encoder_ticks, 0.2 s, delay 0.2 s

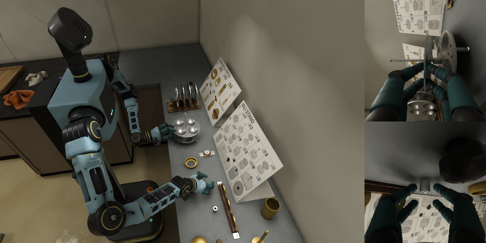R joints 16 60 -51 100 43 -21 -78, 504 -241 35, 62 37 -69, -51 86 0, 30, tips 19 -23 131, 19 23 131, -19 23 131, -19 -23 131. L joints 16 27 -92 95 108 96 -68, 382 105 80, 98 18 0, 0 0 -100, 0, tips 18 5 130, 19 -7 130, -19 -7 131, -19 6 130. Torso joints 830. Base. Camera 349 -734 945, 8 72 -69, 99 -15 -5
2229,2728,1464,3184,2541,1807,1158,30,19,-23,131,19,23,131,-19,23,131,-19,-23,131,2225,2356,996,3124,3276,3142,1278,0,18,5,130,19,-7,130,-19,-7,131,-19,6,130,830,0,0,2048

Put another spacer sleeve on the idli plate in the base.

2229,2728,1464,3183,2540,1806,1158,30,19,-23,131,19,23,132,-19,23,132,-19,-23,132,2216,2333,1000,3070,3276,3138,1307,0,18,-16,117,19,30,101,-18,30,100,-19,-29,102,830,0,0,2048
